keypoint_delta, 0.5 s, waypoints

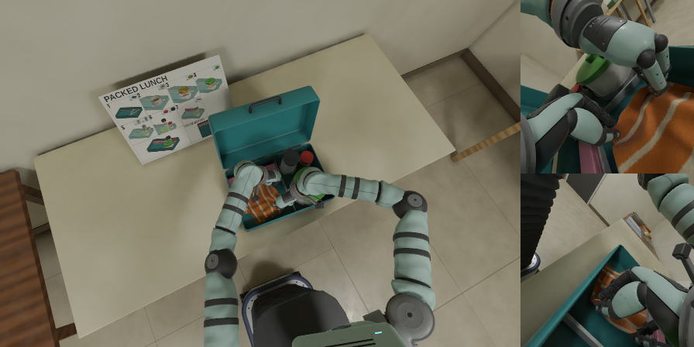R 129 1015 212, 0 100 0, -93 0 -36, 0, tips 12 30 105, 18 42 105, 3 42 105. L 94 1015 302, 0 100 0, -94 0 -35, 0, tips 13 -30 105, 18 -41 105, 3 -42 105. Base. Camera 1823, 5 95 32, 100 -5 0

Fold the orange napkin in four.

R502503500502499501502499501t501512496i499493497m500496498 L503502502500499499500500499t500486495i499508497m500503498 B500500500
